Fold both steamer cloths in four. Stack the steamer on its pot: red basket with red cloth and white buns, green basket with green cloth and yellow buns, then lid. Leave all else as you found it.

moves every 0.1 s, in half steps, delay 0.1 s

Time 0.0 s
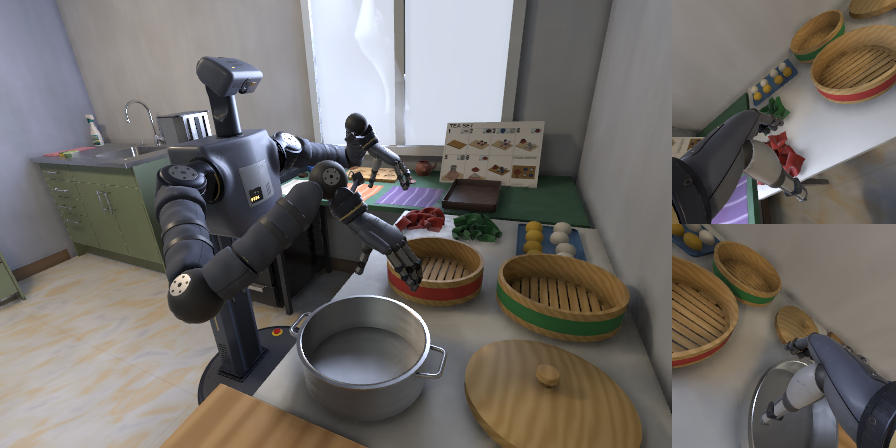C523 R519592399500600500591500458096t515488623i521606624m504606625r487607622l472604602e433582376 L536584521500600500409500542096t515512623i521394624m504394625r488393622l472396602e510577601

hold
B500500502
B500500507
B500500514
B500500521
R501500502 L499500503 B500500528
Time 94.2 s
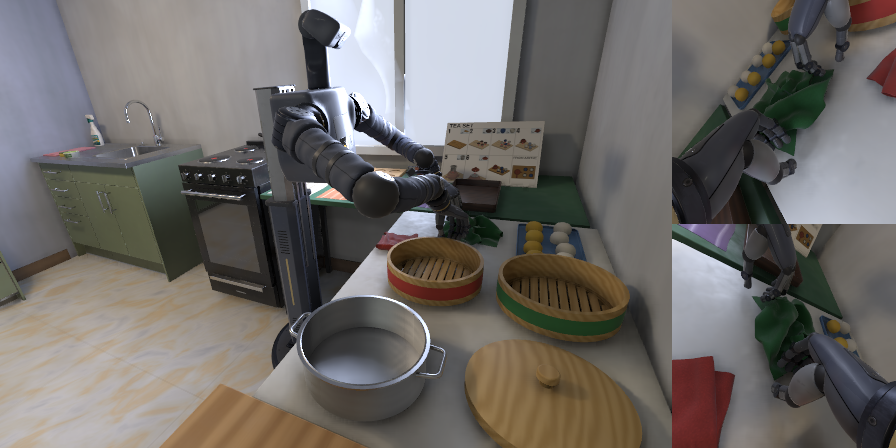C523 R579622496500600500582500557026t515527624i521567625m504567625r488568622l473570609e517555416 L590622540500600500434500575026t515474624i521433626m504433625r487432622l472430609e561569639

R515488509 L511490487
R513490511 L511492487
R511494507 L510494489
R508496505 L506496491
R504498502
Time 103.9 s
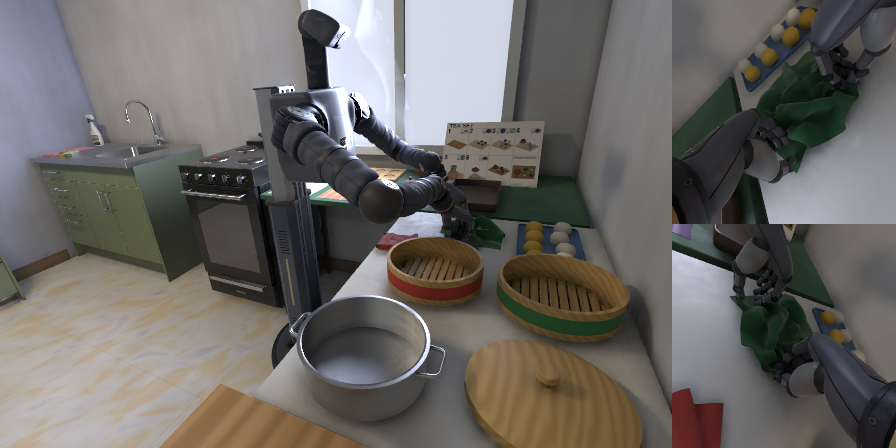C523 R585626499500600500590500543000t518546622i523558625m504553624r488551622l472553609e519562422 L594626536493600503414492551018t516468623i521438624m504434624r487437622l473436609e563579627

L498508501t499503501i500497501m500501501r500497500l500497500
Lt500498500i500501501m500500501r500501500l500501500
Lt499502501i500499501m500502501r500499500l500499500
Lt500495499i500501500m500500501r500503500l500503500
Lt501486496i500505498m500503499r500503500l500503500
Lt500498500i501500500m500499500r500504500l500504500
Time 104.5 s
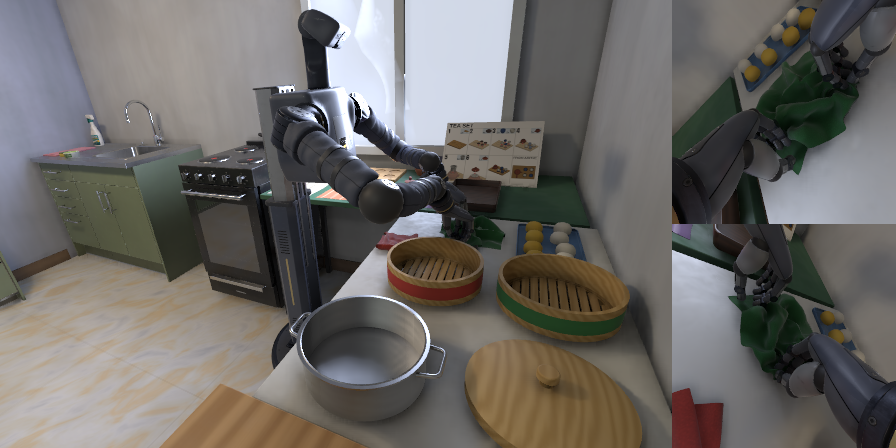C523 R585626499500600500590500543000t518546622i523558625m504553624r488551622l472553609e519562422 L594626536493600504414492551010t515463622i521440624m504437624r487439622l472437609e562579627

L499508503t501495499i500503500m500501500
Lt500505502i500496501m500498501l500501500
Lt501493498i500502500m500501501
L499508503t499505502i500498502m500501502r500498500l500498500
Lt499504502i500499502m500502502r500499500l500499500
Lt499504502i500497501m500498501r500502500l500502500
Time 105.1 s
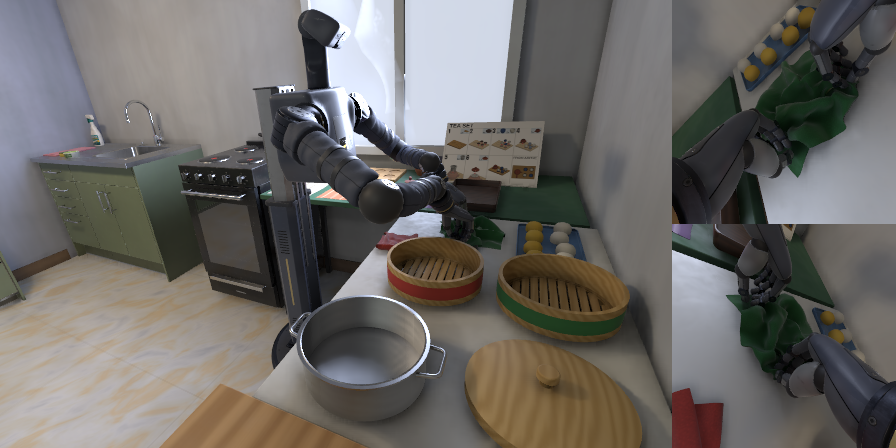C523 R585626499500600500590500543000t518546622i523558625m504553624r488551622l472553609e519562422 L594626536493600503414492551005t516461623i521443624m504440624r487440622l472438609e562579627

Lt500494499i500501500m500499500r500504500l500504500
Lt500500501i500498501m500500501r500502499l500502500
Lt500499500i500498501m500499501r500502499l500502500
Lt501492497i500503499m500502500r500502500l500502500
Lt500498499i500498500m500499500
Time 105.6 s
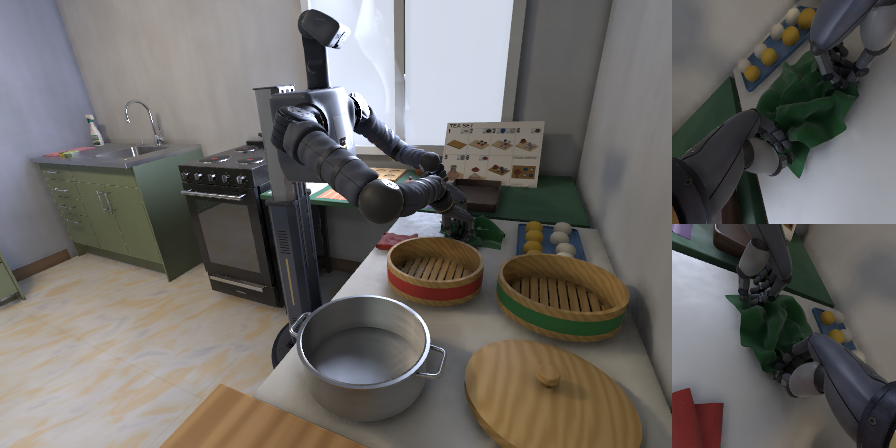C523 R585626499500600500590500543000t518546622i523558625m504553624r488551622l472553609e519562422 L594626536493600503414492551005t515462624i521444624m504441624r487444621l472442609e562579628

Lt501492497i500502499m500501500
L498508501t499502502i500500502m500501502r500504500l500505500
Lt499501502i500500502m500502502r500506500l500506500
Lt500501502i500501502m500502502r500506500l500506500
Lt500496500i500503500m500504500r500505500l501504500
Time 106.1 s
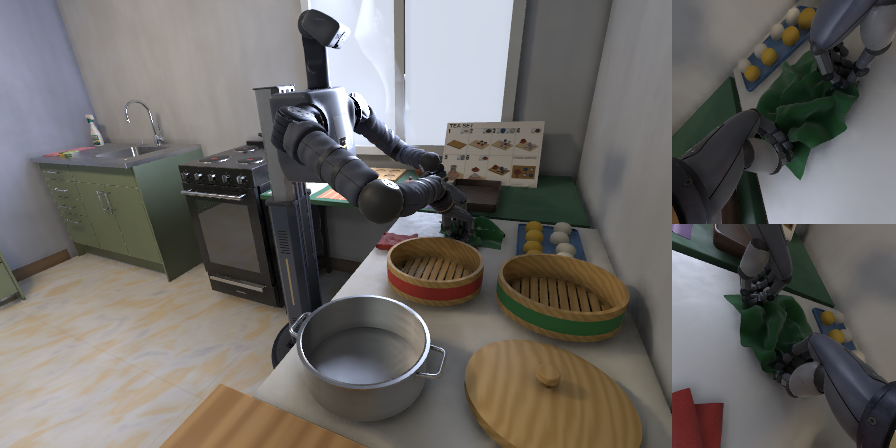C523 R585626499500600500590500543000t518546622i523558625m504553624r488551622l472553609e519562422 L594626536493600503414492551000t515459624i521446625m504445625r487449622l472448610e562579627

Lt500494500i500504500m500504500
Li500505499m500505500
Lm500504500
Li500505499m500505500
Lt502484495i500506498m500501499
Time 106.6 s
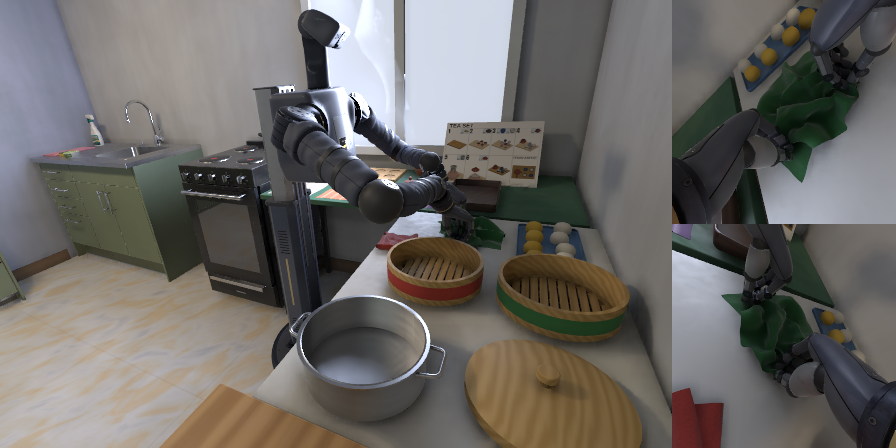C523 R585626499500600500590500543000t518546622i523558625m504553624r488551622l472553609e519562422 L594626536493600503414492551000t514458626i521449626m504450625r487453622l473451610e562579627

Lt503472489i499512495m500504497
Lt505462482i498517492m500506495
hold
Lt505467483m501507496
hold
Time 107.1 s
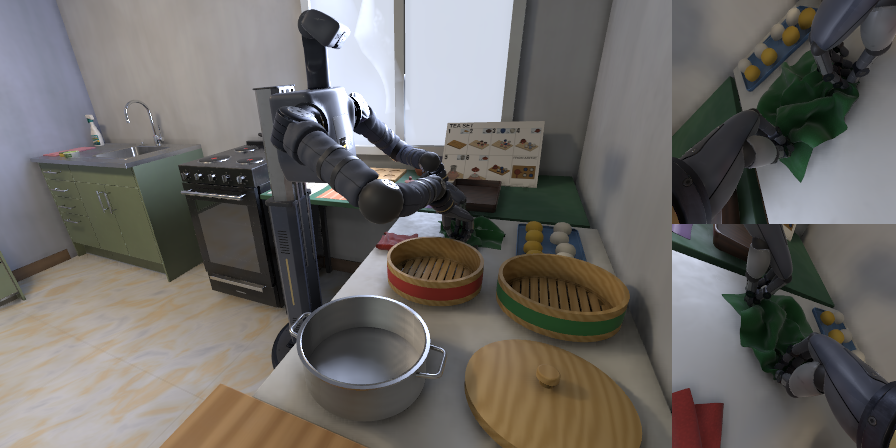C523 R585626499500600500590500543000t518546622i523558625m504553624r488551622l472553609e519562422 L594626537493600503414492551000t513451624i522450626m503450625r487453622l473451610e562579627

hold
Lt506470485m502508496
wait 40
R500504500 L498504501
R500502500 L498496501
R500498500 L499486503
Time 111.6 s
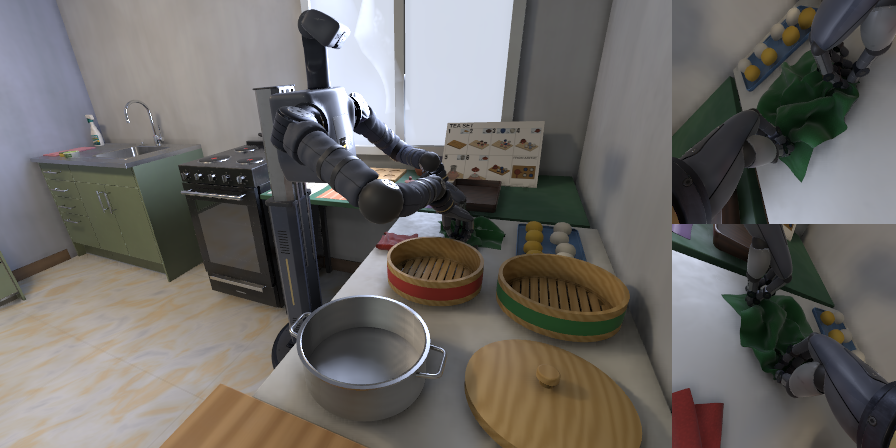C523 R585626499500600500590500543000t518546622i523558625m504553624r488551622l472553609e519562422 L594626537493600504414492551000t513451624i522449626m504449625r487453622l473451610e563579628

R500494500 L500476504t505471485
R500484500l500499500 L501470506501504497500t504481491i498512495m500505497r500497500l499498500
R498476501 L501470509501508497500t502496498i499505498m500502499r500496500l500496500
R498468501 L498472513498514497500t501514501i499495499m500493500r500489500l500492500
R497462499 L496476516495520496500t501508500i499499499m500498500r500496500l500495500
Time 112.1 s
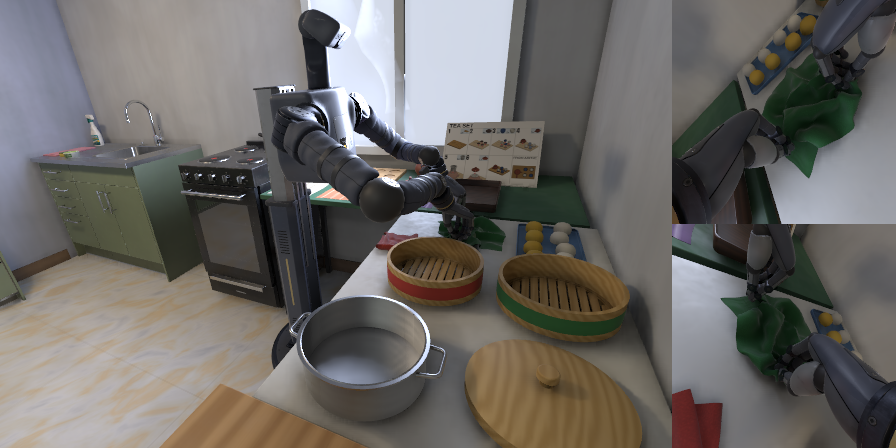C523 R585622499500600500590500543000t515552620i524557625m504551622r488551622l472553609e520560421 L594619538494600504416493554000t514453624i523448626m504449625r487450622l472448610e564575631

R498456501 L494478518495526496500t501513500i500491500m500490501r500490500l500493500
R497456499 L495480519497528495500t500505500i500496501m500497501r500497500
R498454501 L494482518497526495500t500510500i500491500m500491500r500492500l500494499
R498456501 L495484515496524498500t500504501i499497500m500497500r500497500l500495500
R497458502e506474494 L494486513497520499500t501506500i499494499m500494499r500494500l500493500
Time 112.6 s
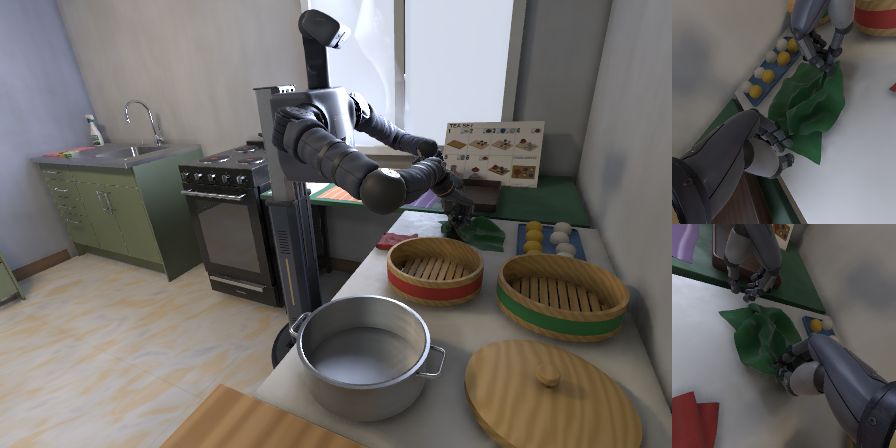C523 R584610499500600500590500543000t515552620i524557625m504551622r488551622l472553609e521554419 L593614543499600502431498572013t514467624i522439626m504439625r487439622l473439609e562566640

R496460500e506472494 L495488510499516498500i499497500m500497500
R497460502 L495490508500514500500t500504500i500496500m500496500r500496500l500495500
R498460501500502500500 L495490508500514500500t500503500i500497500m500497500r500497500l500496500
R498460501 L496490509500514500500
R497460502500504500500 L495490508500512500500t500503500i500498500m500498500r500497500l500498500
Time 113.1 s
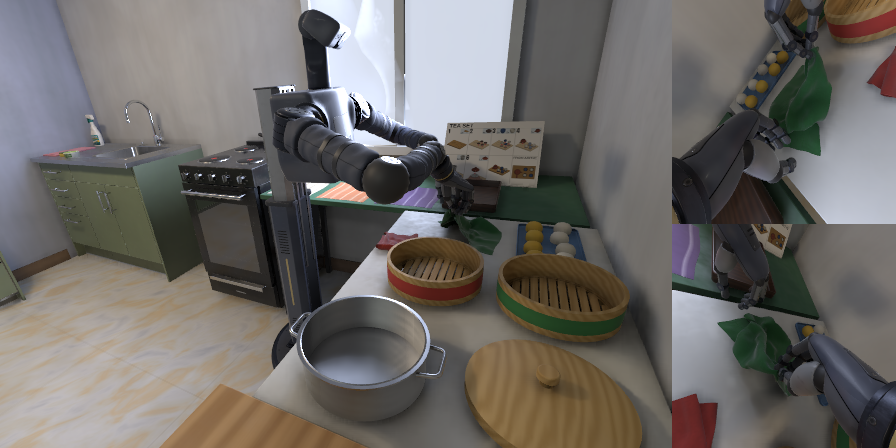C523 R583600499500600500590500543000t515552620i524557625m504551622r488551622l472553609e522548418 L592611545500600501442499582024t515473624i521433625m504433625r487433622l473431609e561560644

R497460502 L495490508500512500500t500502500
R497460502500504500500 L494492506500512500500t500503500i500498500m500498500r500498500l500498500
R497460502500504500500 L496494505499510503500
R498460504500504500500 L496494505499510503500t500502500i500498500m500498500r500498500l500498500
R496462505500504500500 L496496505500508500500
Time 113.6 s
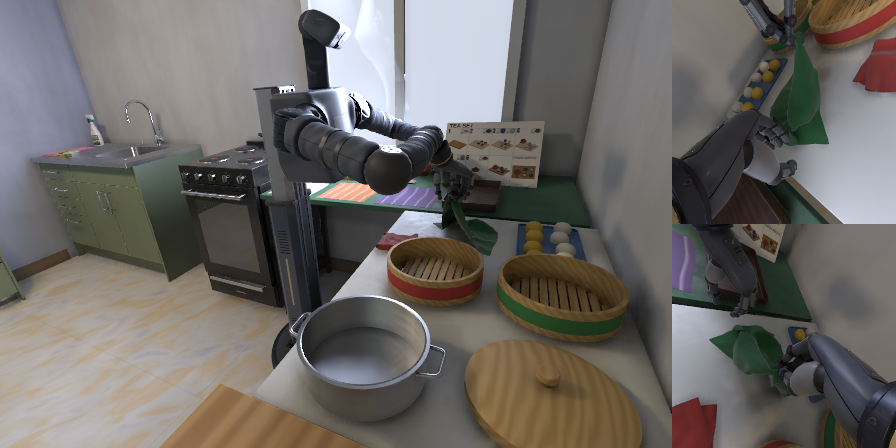C523 R583589500500600500592500539000t515552620i524557625m504551622r488551622l472553609e523543418 L591609547499600501451499587030t515476624i521431625m504431625r487430622l472428609e560556646

R495462503499506503500e508474502 L496496505500508500500t500502500i500498500m500498500r500498500l500498500
R497464502499506503500e508474502 L495496503500506500500
R497468502500504500500e505478501 L497498502500504500500
R497478502500504500500 L497500502i500499500l500499500
R498484501 L498500501500502500500
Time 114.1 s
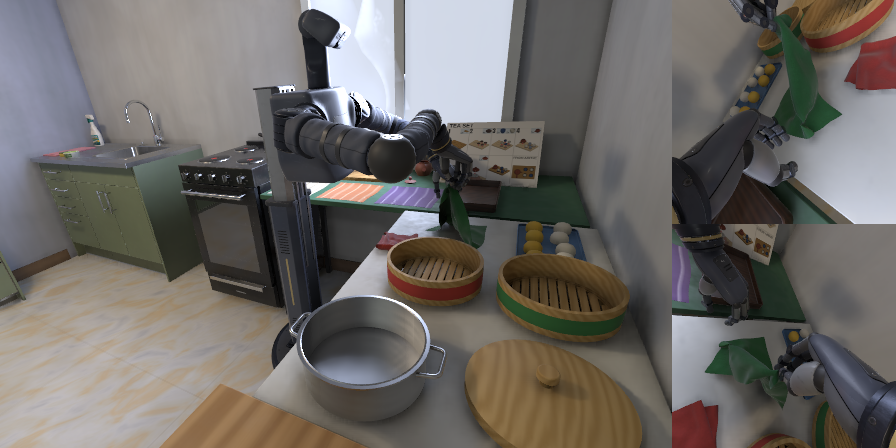C523 R581580501500600500593500536000t515552620i524557625m504551622r488551622l472553609e525537418 L589608548499600501457499590034t515478624i521429625m504429625r487428622l472426609e560555647

R500492500 L498500501
hold
hold
R500500500
hold
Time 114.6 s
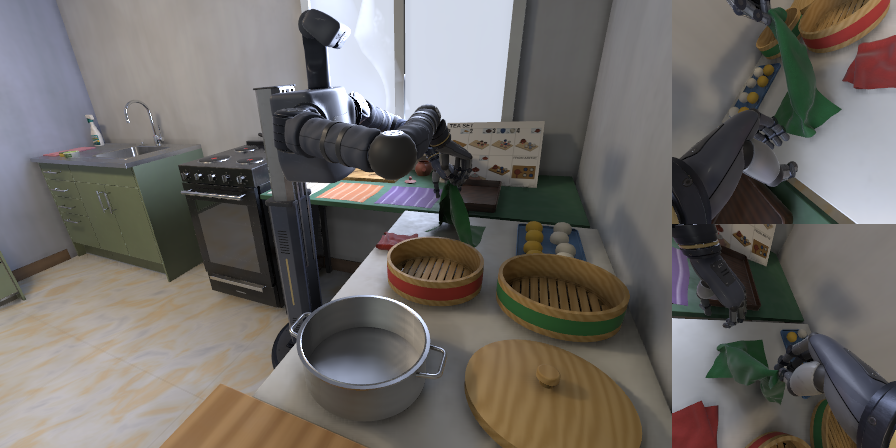C523 R581578501499600500594501535000t515552620i524557625m504551622r488551622l472553609e525537418 L589608548499600501457499590035t515478624i521428625m504429625r487428622l472426609e560554647

hold
hold
hold
hold
R500496500
R501492502
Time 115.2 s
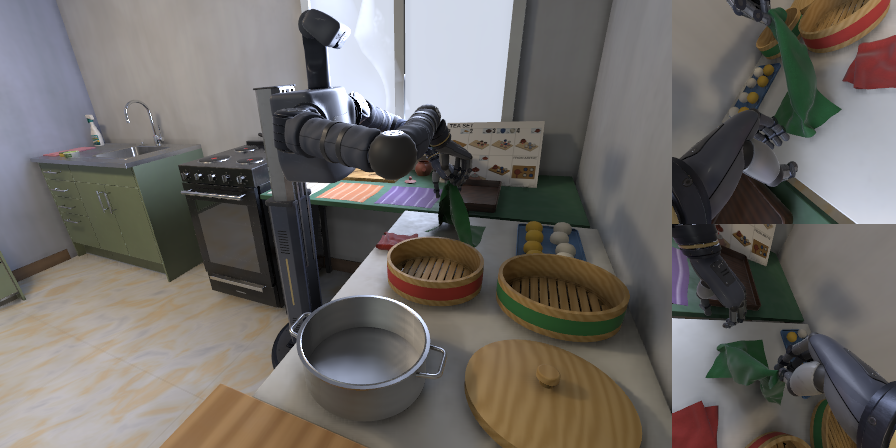C523 R581578501499600500594501535000t515552620i524557625m504551622r488551622l472553609e525537418 L589608548499600501457499590035t515478624i521428625m504429625r487428622l472426609e560554647

R503486501
R504484502
R504480502
R505478501
R505476501
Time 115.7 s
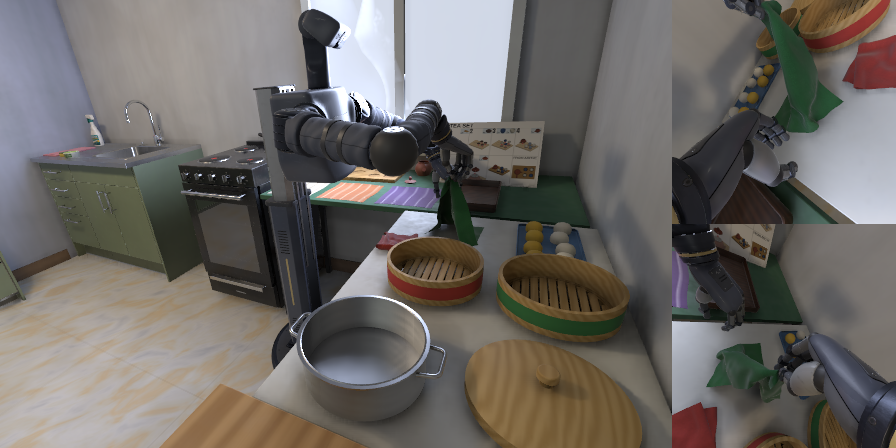C523 R582574501499600500594501535000t515552620i524557625m504551622r488551622l472553609e526534419 L589608548499600501457499590035t515478624i521428625m504429625r487428622l472426609e560554647

R505476504
R505476504
R505476501
R505478501
R504480502
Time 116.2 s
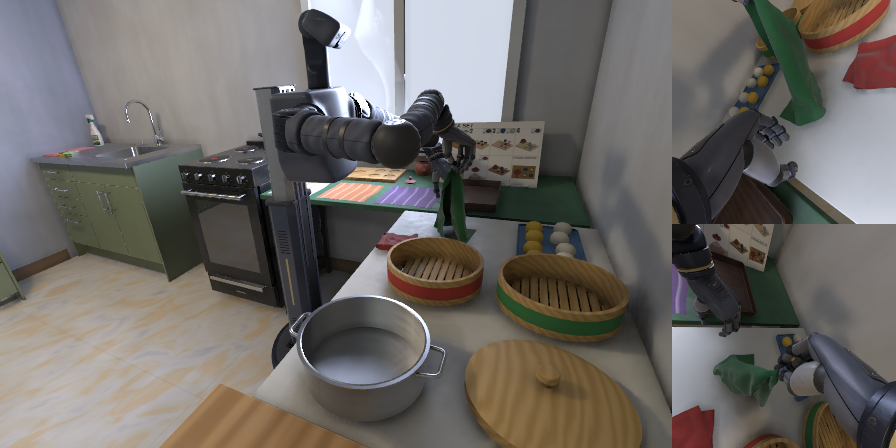C523 R584568502499600500594501535000t515552620i524557625m504551622r488551622l472553609e528531420 L589608548499600501457499590035t515478624i521428625m504429625r487428622l472426609e560554647

R503486501
R503490501
hold
hold
hold
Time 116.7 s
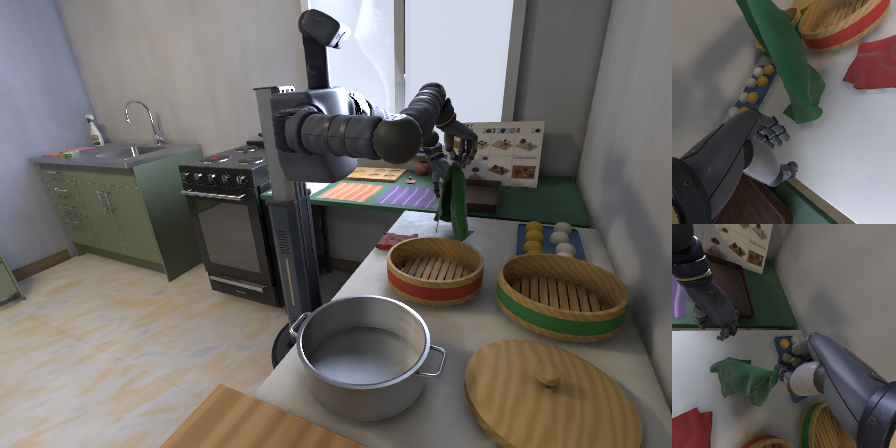C523 R585565502499600500594501535000t515552620i524557625m504551622r488551622l472553609e528530421 L589608548499600501457499590035t515478624i521428625m504429625r487428622l472426609e560554647

hold
hold
hold
hold
hold
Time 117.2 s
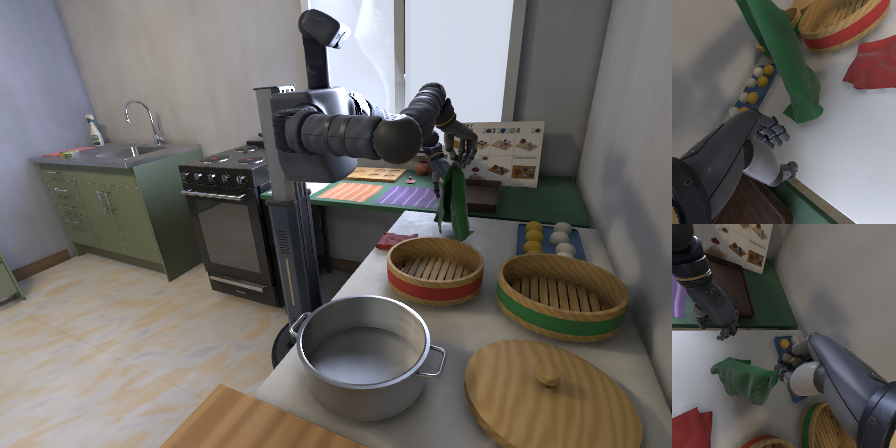C523 R585565502499600500594501535000t515552620i524557625m504551622r488551622l472553609e528530421 L589608548499600501457499590035t515478624i521428625m504429625r487428622l472426609e560554647

hold
hold
hold
hold
hold
